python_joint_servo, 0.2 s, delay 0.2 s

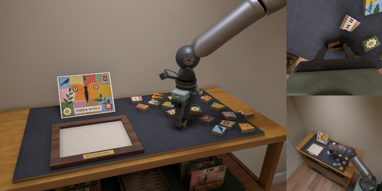R joints 3 38 -14 94 12 49 29, 581 -126 36, 0 0 -100, -78 -63 0, 58. Torso joints 471. Base. Camera 942 545 449, -28 -87 -40, -95 30 1
arm.servo_j([0.052, 0.669, -0.249, 1.641, 0.205, 0.861, 0.505])
arm.gripper.move(0.058)
torso.move(0.471)
base.move(0.000, 0.000, 0.000)

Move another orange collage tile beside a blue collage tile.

arm.servo_j([0.054, 0.675, -0.248, 1.640, 0.206, 0.855, 0.502])
arm.gripper.move(0.040)
